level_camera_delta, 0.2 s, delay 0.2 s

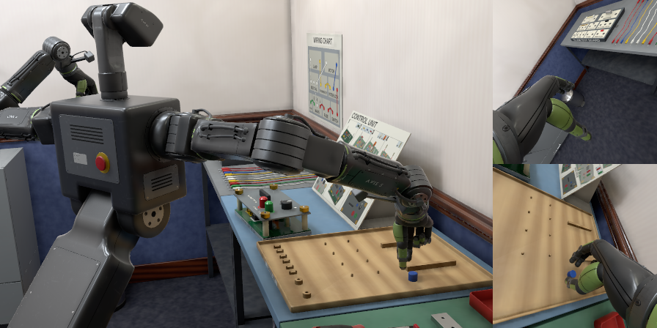R 319 522 1142, -1 100 -1, 33 2 95, 31, tips 15 24 124, 24 70 126, 6 69 125, -10 40 66, -21 39 59. L -535 257 1849, 0 100 0, -31 0 -95, 96, tips 15 12 123, 21 -106 124, 4 -106 125, -13 -107 122, -28 -104 102. Base. Camera 579, -1 25 97, 100 5 0

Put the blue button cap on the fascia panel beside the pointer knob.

R520513500500501500501t500500500i499500500m500500500r500501500l500501500 L500500500500500500500 B500500500
